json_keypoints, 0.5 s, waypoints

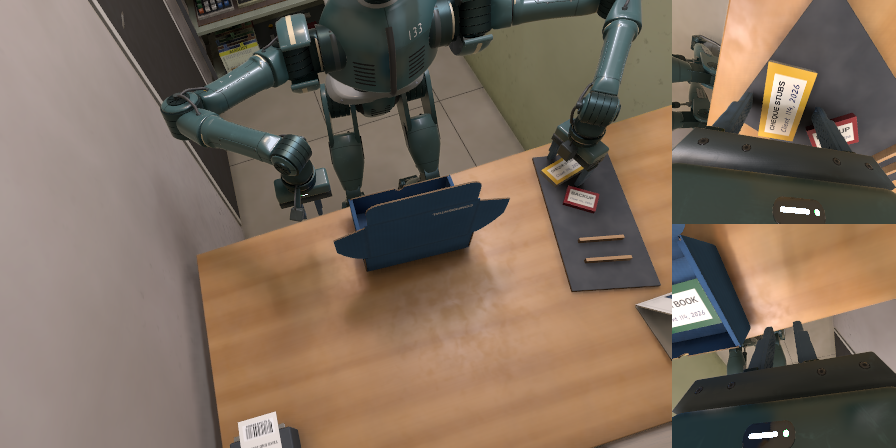R 430 -259 122, 0 0 -100, 3 -100 0, 26. L 408 368 23, -2 1 -100, 94 33 -1, 83. Base. Camera 960 -185 971, -49 -3 -87, 18 98 -13
{"right": {"points": [430.7, -258.9, 241.8, 429.6, -235.7, 121.8, 431.1, -282.0, 121.8]}, "left": {"points": [409.8, 367.2, 142.8, 456.6, 385.2, 22.2, 359.3, 351.4, 23.4]}, "base": [0.0, 0.0, 0.000]}

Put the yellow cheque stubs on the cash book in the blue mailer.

{"right": {"points": [430.6, -259.0, 241.8, 429.6, -235.8, 121.8, 431.0, -282.1, 121.8]}, "left": {"points": [409.5, 367.2, 143.2, 440.3, 379.5, 22.8, 375.1, 356.8, 23.6]}}
